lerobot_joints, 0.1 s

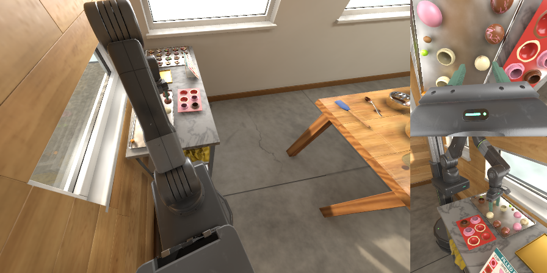R joints -3 51 73 0 56 -5, 637 -31 86, 0 0 -100, 16 -99 0, 62. Torso joints 462. Base. Camera -101 -26 692, 52 -21 -83, -37 -93 0
{"j1.pos": -3.5, "j2.pos": 50.7, "j3.pos": 73.3, "j4.pos": -0.2, "j5.pos": 55.7, "j6.pos": -5.4, "grip.pos": 57, "t1.pos": 462.3, "forward.pos": 0.0, "left.pos": 0.0, "turn_left.pos": 0.0}

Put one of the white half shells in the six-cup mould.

{"j1.pos": -8.3, "j2.pos": 50.6, "j3.pos": 73.8, "j4.pos": 0.1, "j5.pos": 55.4, "j6.pos": -0.7, "grip.pos": 57, "t1.pos": 462.3, "forward.pos": -0.1, "left.pos": -0.1, "turn_left.pos": 0.0}
